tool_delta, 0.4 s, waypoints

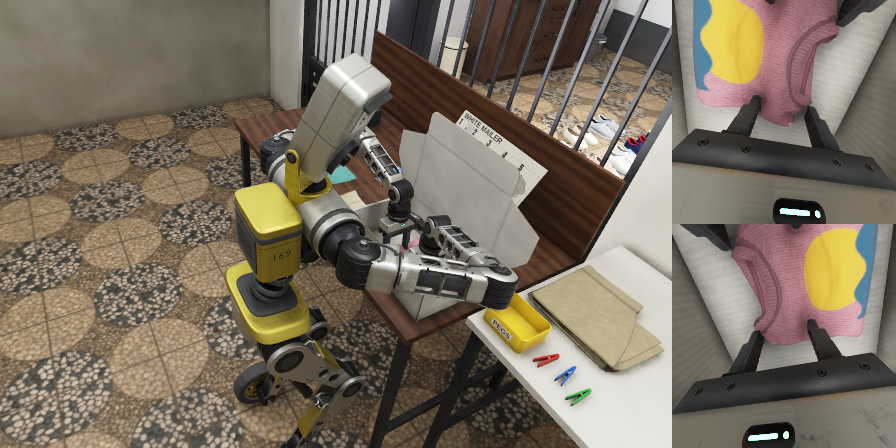R 329 1018 1000, -6 99 12, 86 -1 51, 62. L 271 1019 1098, 8 99 -12, -86 0 -51, 62. Base. Camera 1824, 5 64 76, 100 -8 0

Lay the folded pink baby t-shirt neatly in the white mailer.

R501496486501500500499 L502504486499500500499 B500500500
